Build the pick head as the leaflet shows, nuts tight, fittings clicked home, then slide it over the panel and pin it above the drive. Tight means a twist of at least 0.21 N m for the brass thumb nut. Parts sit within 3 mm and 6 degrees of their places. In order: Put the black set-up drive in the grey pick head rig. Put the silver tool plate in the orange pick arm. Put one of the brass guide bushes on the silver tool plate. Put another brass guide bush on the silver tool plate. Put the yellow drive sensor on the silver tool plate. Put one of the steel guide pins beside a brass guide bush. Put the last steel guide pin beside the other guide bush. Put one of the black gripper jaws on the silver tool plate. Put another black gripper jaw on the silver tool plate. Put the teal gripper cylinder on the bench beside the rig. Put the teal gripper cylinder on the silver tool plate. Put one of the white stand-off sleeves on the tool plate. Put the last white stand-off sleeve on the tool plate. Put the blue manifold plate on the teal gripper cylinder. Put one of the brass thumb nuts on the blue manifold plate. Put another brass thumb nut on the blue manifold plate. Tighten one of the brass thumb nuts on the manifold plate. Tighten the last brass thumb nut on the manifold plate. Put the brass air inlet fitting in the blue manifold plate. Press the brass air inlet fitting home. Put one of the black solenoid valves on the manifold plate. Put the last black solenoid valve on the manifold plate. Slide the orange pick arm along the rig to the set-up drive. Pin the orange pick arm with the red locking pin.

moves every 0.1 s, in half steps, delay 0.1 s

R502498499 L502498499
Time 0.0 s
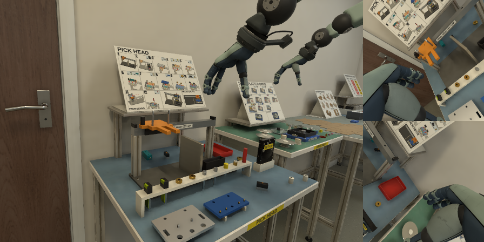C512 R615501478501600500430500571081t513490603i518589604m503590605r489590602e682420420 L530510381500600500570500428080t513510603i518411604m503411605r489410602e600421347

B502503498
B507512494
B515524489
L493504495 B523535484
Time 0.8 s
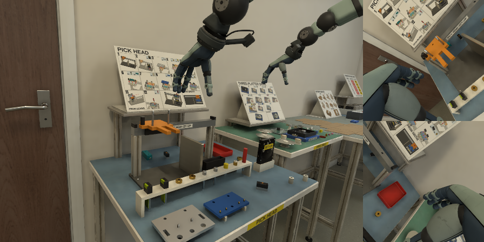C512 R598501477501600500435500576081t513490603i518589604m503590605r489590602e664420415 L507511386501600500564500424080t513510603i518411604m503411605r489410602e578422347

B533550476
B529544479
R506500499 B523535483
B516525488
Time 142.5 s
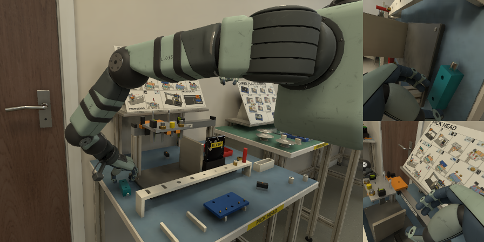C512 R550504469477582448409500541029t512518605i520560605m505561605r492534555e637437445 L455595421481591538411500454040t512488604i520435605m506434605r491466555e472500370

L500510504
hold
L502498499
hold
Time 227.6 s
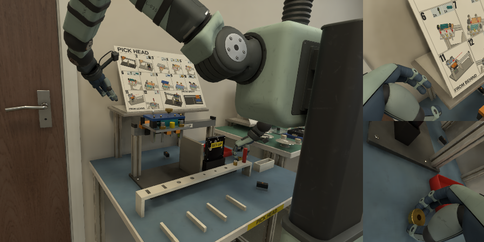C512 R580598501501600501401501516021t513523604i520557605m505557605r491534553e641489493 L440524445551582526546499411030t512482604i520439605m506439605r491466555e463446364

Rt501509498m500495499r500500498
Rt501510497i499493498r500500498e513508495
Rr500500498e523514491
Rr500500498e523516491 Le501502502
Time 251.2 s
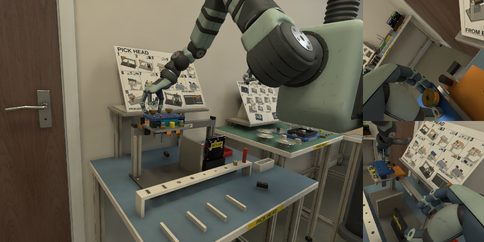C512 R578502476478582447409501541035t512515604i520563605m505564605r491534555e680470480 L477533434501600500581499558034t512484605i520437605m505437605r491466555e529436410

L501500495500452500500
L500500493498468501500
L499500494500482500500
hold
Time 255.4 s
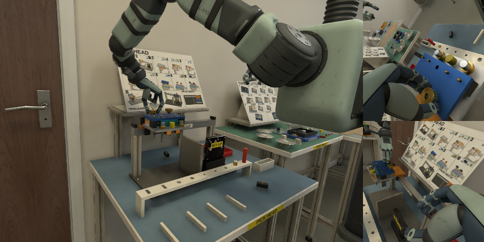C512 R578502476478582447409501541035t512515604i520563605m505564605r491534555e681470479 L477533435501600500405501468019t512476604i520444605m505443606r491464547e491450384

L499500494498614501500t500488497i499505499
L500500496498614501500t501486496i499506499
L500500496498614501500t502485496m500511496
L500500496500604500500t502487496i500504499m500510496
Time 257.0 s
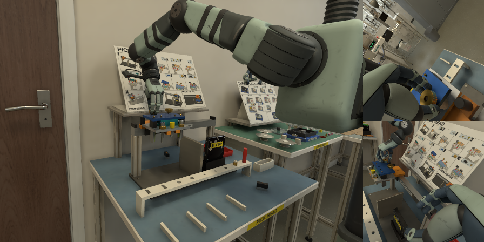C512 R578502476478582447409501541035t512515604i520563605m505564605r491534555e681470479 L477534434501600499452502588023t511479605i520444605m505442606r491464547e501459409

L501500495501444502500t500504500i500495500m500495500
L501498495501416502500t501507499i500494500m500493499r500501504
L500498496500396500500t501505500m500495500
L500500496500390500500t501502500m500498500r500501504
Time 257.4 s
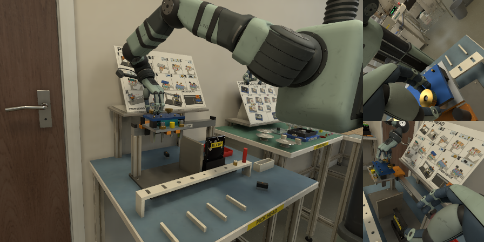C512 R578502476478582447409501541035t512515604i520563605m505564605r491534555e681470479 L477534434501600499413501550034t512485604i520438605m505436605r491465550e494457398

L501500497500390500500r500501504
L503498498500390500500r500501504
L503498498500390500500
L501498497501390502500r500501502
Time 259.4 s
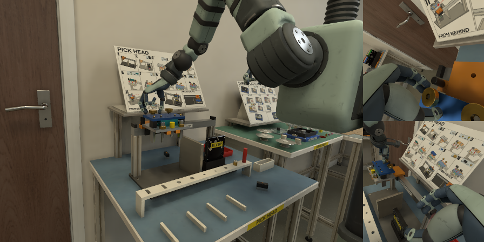C512 R578502476478582447409501541035t512515604i520563605m505564605r491534555e680470479 L477533434501600499599499517035t512485604i520437605m505436605r491466555e525431399

L501500497500394500500
L501500497500414500500
L501500497500436500500
L500500496500456500500
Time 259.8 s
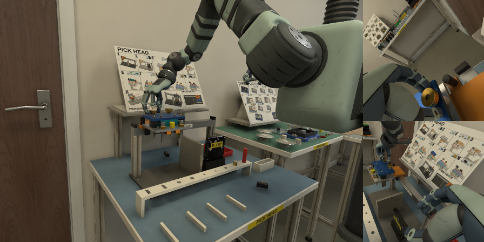C512 R578502476478582447409501541035t512515604i520563605m505564605r491534555e681470479 L477533435501600499565500576035t512485604i520437605m505436605r491466555e525440411

L500500496500472500500
L500500496500488500500
hold
L500500496500500500500
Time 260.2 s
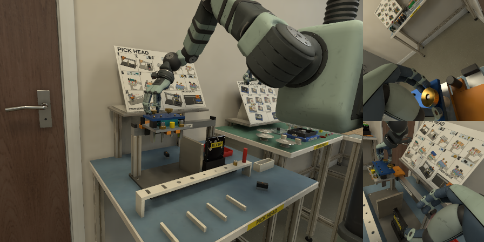C512 R578502476478582447409501541035t512515604i520563605m505564605r491534555e681470479 L477534434501600499551500586035t512484604i520437605m505436605r491466555e523444414

hold
Lt500498500i500501500m500502500
Lt500495500i500504500m500505500
L499500498m500505500
Lt500495500i500504500m500505500
Lt500496500i500504500m500505500
Lt500501500i500504500m500504500
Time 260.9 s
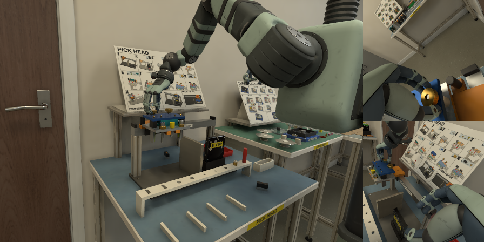C512 R578502476478582447409501541035t512515604i520563605m505564605r491534555e681470479 L477534434501600499551500586026t512480605i520441605m505441605r491466555e523444414

Lt500499500i500501501m500501500
Lt501492499i500501500m500502499
Lt502485497i499504499m500505498r500500498
Lt502482495i499506498m500507497
L500500496500504500500i499506498m499508497r500500497
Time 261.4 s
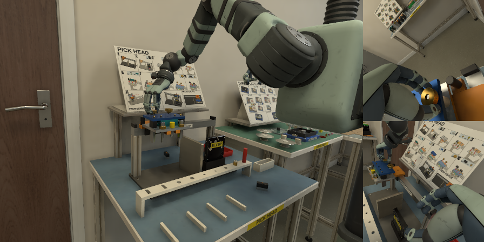C512 R578502476478582447409501541035t512515604i520563605m505564605r491534555e681470479 L477534435501600499551500586021t512478605i520444605m505444605r491466554e523444414

L499500494500522500500t501482495i499508498m499510497
L499498494500546500500r500500498
L497498495500578500500m500509497r500500498
L495498496502602499500r500500498
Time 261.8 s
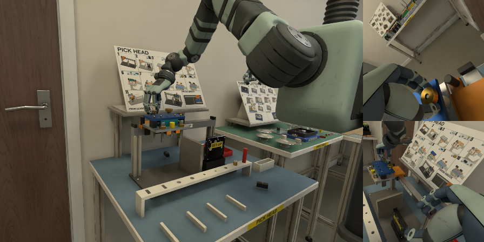C512 R578502476478582447409501541035t512515604i520563605m505564605r491534555e681470479 L477534434501600499569500572019t513478605i519445605m505446605r491466552e525439410

L498498497502612499500t501483495i500506498m500506497r500500498
L496500498502614499500t501482494i500507498m500507497r500499498
L496500498502616499500r500499498
L496500498503614501500
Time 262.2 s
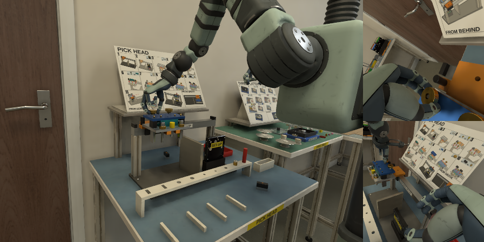C512 R578502476478582447409501540035t512515604i520563605m505564605r491534555e680470479 L477534434502600498599499511019t513478605i520445605m505447605r491466550e525431401

L498500497503610501500t500482495r500499498
L498500497502606499500
L498500497501604497500
L498500497502604499500
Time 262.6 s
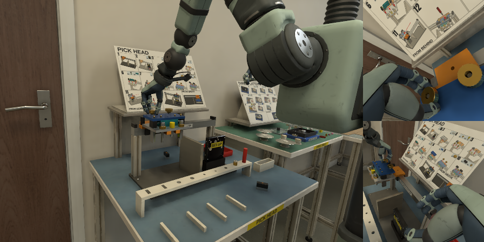C512 R578502476478582447409501541035t512515604i520563605m505564605r491534555e681470479 L477534434501600499572498430019t513477605i520444605m505446605r491465547e509429376

L500502496502608499500
L501502497502612499500
L500502496499614498500
L500502496499616498500
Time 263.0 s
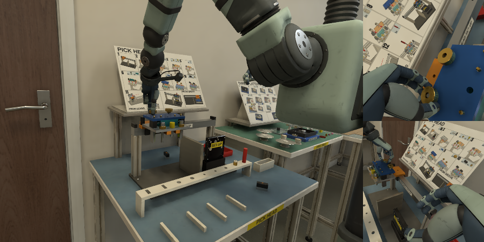C512 R578502476478582447409501541035t512515604i520563605m505564605r491534555e681470479 L477534435501600500502500400019t513476604i520444605m505446605r491465547e498437366

L501502495500616500500t499484495i498509497r500499500
L501500495502614499500
L500500493499614498500
L500500493499614498500
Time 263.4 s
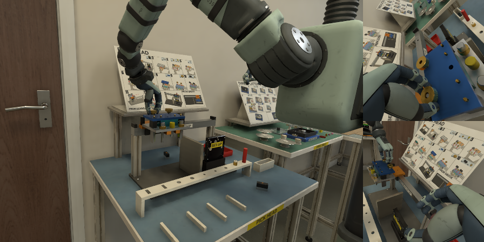C512 R578502476478582447409501541035t512515604i520563605m505564605r491534555e681470479 L477534435501600500428501430019t512476604i520443605m505445605r491464547e491446376

L500500493499614498500
L500500493497614499500
L500500493498614501500
L499500494498616501500t503485496m500510496
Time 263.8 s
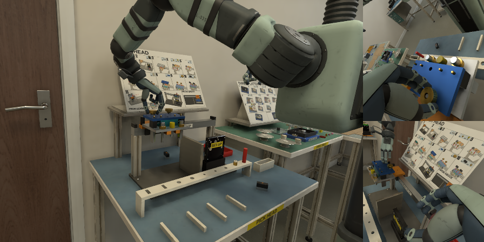C512 R578502476478582447409501541035t512515604i520563605m505564605r491534555e681470479 L477534435501600500400501505019t510476604i519443605m504444605r491464547e491455391

L499500494498616501500
L498500492498614501500
L498500492498598501500
L496500493498576501500
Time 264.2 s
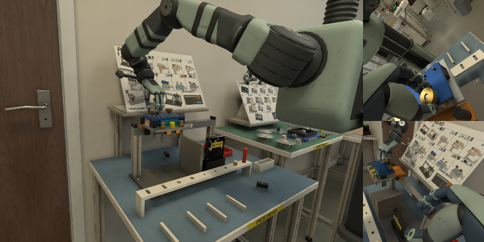C512 R578502476478582447409501541035t512515604i520563605m505564605r491534555e681470479 L477534435501600500429501570019t510477604i519444605m504445605r491464547e497459403

L496498493498546501500t504483495m501509497
hold
hold
hold
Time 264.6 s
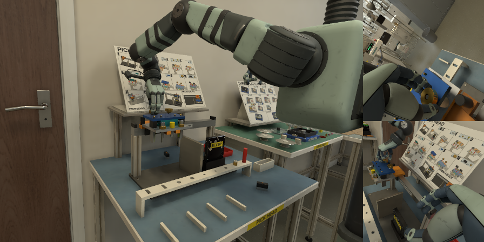C512 R578502476478582447409501541035t512515604i520563605m505564605r491534555e681470479 L478534435502600500459501591019t510477605i519445605m505445605r491464547e503460411

L500500496500500500500
hold
hold
hold
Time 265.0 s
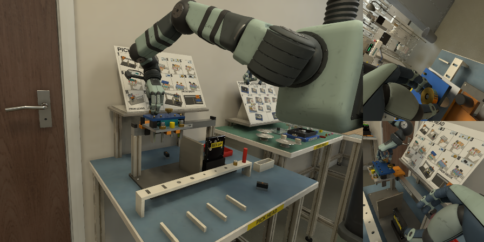C512 R578502476478582447409501541035t512515604i520563605m505564605r491534555e681470479 L478534435502600500459501591019t510477605i519445605m505445605r491464547e503460411

Lt505483494i499507498
L500500496500500500500
hold
hold
hold
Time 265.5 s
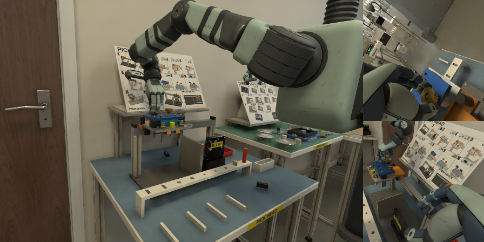C512 R578502476478582447409501541035t512515604i520563605m505564605r491534555e681470479 L478534435503600500460501592019t512477604i519445605m506446605r491464547e503460410

L497500495499496503500t502489497i500505499m500505498
L493498492498492504500t500498500i500501500m500501500
L493498492498490504500t500501500i500499500m500499500
L494500494498486504500
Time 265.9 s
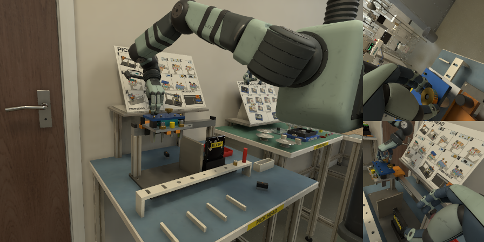C512 R578502476478582447409501541035t512515604i520563605m505564605r491534555e681470479 L478534435502600500458501591021t510479604i520444605m505445606r491464547e502460410

L497500495499472503500t502500500i500498500m500499500
L499500494498454501500t501500500
L500500496500426500500t501503500i500496500m500497499
L500500496500402500500t501505500i500494500m500493499r500501503
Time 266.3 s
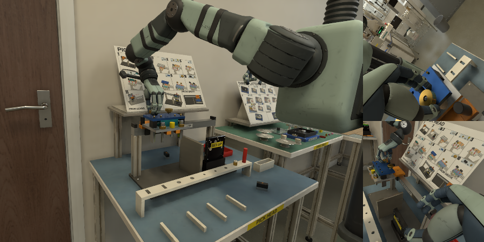C512 R578502476478582447409501541035t512515604i520563605m505564605r491534555e681470479 L477534434501600499430502572025t511480604i520442605m505442606r491464547e497459404

L500498496501390502500m500492499r500502505
L502498496498390501500m500495500r500502506
L503498498500390500500m500499500r500501505
L503500498500390500500m500501500
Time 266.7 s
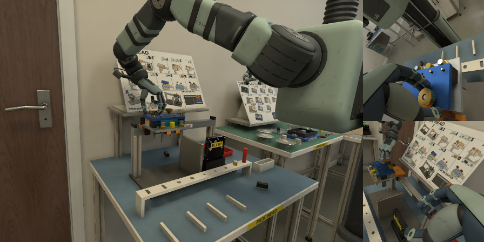C512 R578502476478582447409501541035t512515604i520563605m505564605r491534555e681470479 L477534434501600499401501510035t512484604i520437605m506435605r491466552e491456392

L501500497501390502500m500502500r500500502
L502498499501390502500
L502498499500390500500
L502500499500392500500
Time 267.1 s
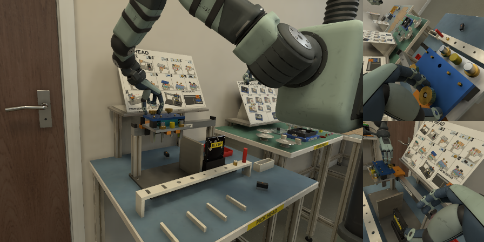C512 R578502476478582447409501541035t512515604i520563605m505564605r491534555e681470479 L477534434501600499430500428035t512485604i520437605m506437605r491466555e492444374

L502500499499390503500e525458448
L502498499499390503500
L500498500499390503500
L500498500499390503500
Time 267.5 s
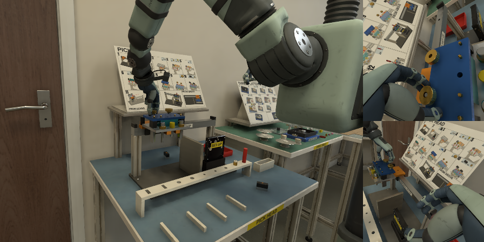C512 R578502476478582447409501541035t512515604i520563605m505564605r491534555e681470479 L477534434501600499492499400035t512485604i520437605m506437605r491466555e497437367

L500498500499390503500
L500498500501392502500
L501498502501396502500e563478584
L501498502501398502500
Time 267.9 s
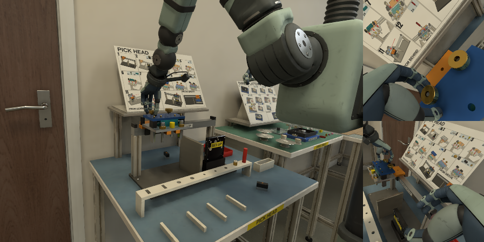C512 R578502476478582447409501541035t512515604i520563605m505564605r491534555e680470480 L477534434501600499565498424035t512485604i520437605m506437605r491466555e507429374

L502498499500396500500
L502496499500390500500
L500498500501388502500
L500500500499388503500
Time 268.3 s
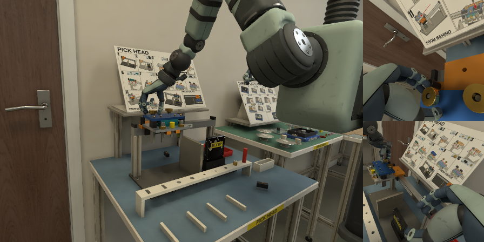C512 R578502476478582447409501541035t512515604i520563605m505564605r491534555e680470479 L477534434501600499600499499035t512485604i520437605m506437605r491466555e524430398

L501500497500386500500
L501500497500388500500
L501500497500404500500
L502500496500426500500
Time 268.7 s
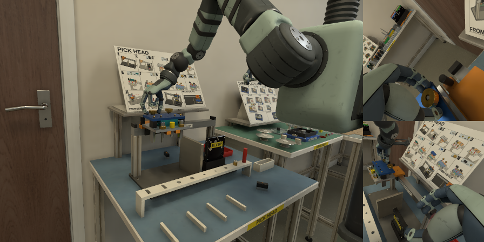C512 R578502476478582447409501541035t512515604i520563605m505564605r491534555e680470479 L477534434501600499578500563035t512485604i520437605m506437605r491466555e526437408

L502500496500450500500
L501500495499466498500
L500498496499482498500
L498498497500492500500
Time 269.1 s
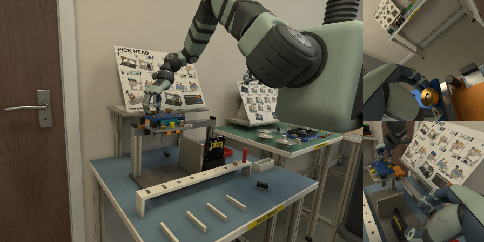C512 R578502476478582447409501541035t512515604i520563605m505564605r491534555e681470479 L477534434501600499552500586035t512485604i520437605m506437605r491466555e524443413

hold
L501500497
L501500497
hold
Lt500498500i500501500m500502500
Lt500495500i500505500m500504500
L501498497i500508500m500504500
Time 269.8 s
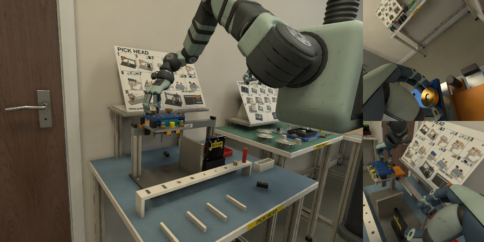C512 R578502476478582447409501541035t512515604i520563605m505564605r491534555e681470479 L477534434501600499550500586031t512483604i520438605m506439605r491466555e524444414

Lt500495500i500504500m500504500
Lt500496500i500504500m500504500
Lt500496500i500503500m500504500
Lt501497499i500501500m500501500
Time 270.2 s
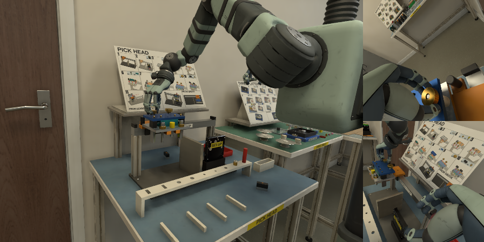C512 R578502476478582447409501541035t512515604i520563605m505564605r491534555e681470479 L477534434501600499550500586022t512479605i520443605m506444605r491466555e524444414

Lt501491497i499503499m500502499r500500498
Lt502484495i499506498m499505497
Li499507498r500500498
Lt502485496i499508498m500506498r500500498
Li499509498r500500498
L498498497500506500500r500500498
L498498497500526500500r500500498
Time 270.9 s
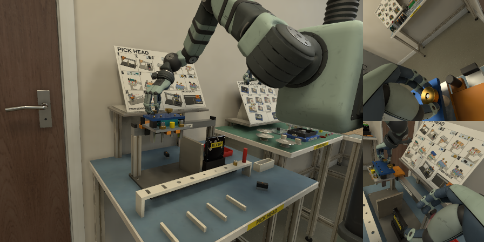C512 R578502476478582447409501541035t512515604i520563605m505564605r491534555e681470479 L477534435501600499551500586019t512477604i520444605m505445604r491466552e524444414

L498498497502550499500i499508498r500500498
L498498497502580499500
L495498496502602499500t501485496r500499498
L496498498503614501500t501486496i499507498m500503499
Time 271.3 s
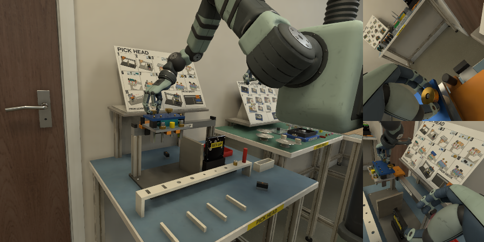C512 R578502476478582447409501541035t512515604i520563605m505564605r491534555e681470479 L477534434501600499576500565019t512477604i520444605m505445604r491466550e525439410

L496500498503614501500t501484496m500504499r500499498
L496500498502614499500t502484495i499508498
L497500499500614500500r500499499
L497500499502610499500
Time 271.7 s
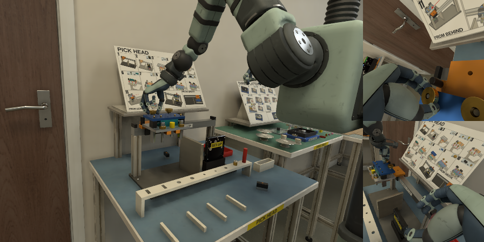C512 R578502476478582447409501541035t512515604i520563605m505564605r491534555e680470479 L477534434502600499599498488019t512477604i520444605m505445604r491465548e524429396

L499500498502606499500e426502402
L498502497502604499500
L499502498502604499500
L501502497502608499500
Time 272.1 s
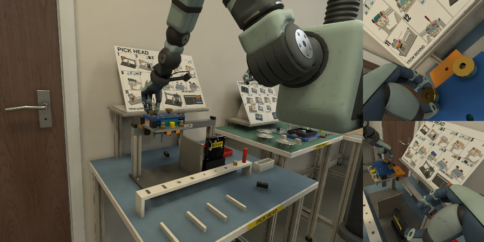C512 R578502476478582447409501541035t512515604i520563605m505564605r491534555e680470479 L477534434502600499564498423019t513476604i520444605m505445604r491464547e509429376

L501502497502614499500
L501502497500616500500
L502502496500616500500
L502502496500614500500t500486496
